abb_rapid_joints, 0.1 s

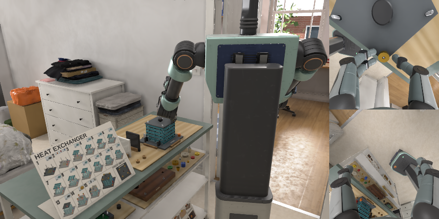R joints 36 -10 77 -9 -113 148, 583 -168 226, -1 0 -100, -83 -56 1, 126, tips 0 -80 143, 12 78 144, -12 79 144. L joints 20 18 87 18 -107 -168, 514 354 157, 0 0 -100, 97 23 0, 35, tips 0 26 145, 12 -25 147, -12 -25 146. Torso joints 917. Base. Camera -1007 158 759, 93 15 -33, 15 -99 -3
T_ROB_R: MoveAbsJ [35.7,-9.5,77.0,-8.6,-113.1,148.2], vmax, fine, tool0;
T_ROB_R: g_MoveTo 126.1;
T_ROB_R: Set_thumb [0.0,-79.9,142.7];
T_ROB_R: Set_index [11.5,78.5,143.9];
T_ROB_R: Set_middle [-11.5,78.8,143.9];
T_ROB_L: MoveAbsJ [19.6,18.3,86.9,18.1,-106.6,-168.0], vmax, fine, tool0;
T_ROB_L: g_MoveTo 34.5;
T_ROB_L: Set_thumb [0.0,26.4,145.4];
T_ROB_L: Set_index [11.5,-25.2,146.5];
T_ROB_L: Set_middle [-11.5,-25.2,146.1];
Set_torso [916.9];
Set_base [0.0,0.0,0.0];

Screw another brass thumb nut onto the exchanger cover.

T_ROB_R: Set_thumb [0.0,-79.0,143.0];
T_ROB_R: Set_index [11.5,78.8,143.7];
T_ROB_R: Set_middle [-11.5,79.1,143.7];
T_ROB_L: MoveAbsJ [20.1,19.2,88.7,19.2,-108.8,-166.1], vmax, fine, tool0;
T_ROB_L: g_MoveTo 34.9;
T_ROB_L: Set_thumb [0.0,25.8,145.3];
T_ROB_L: Set_index [11.5,-26.1,146.8];
T_ROB_L: Set_middle [-11.5,-25.4,146.0];
Set_base [0.0,0.1,0.0];
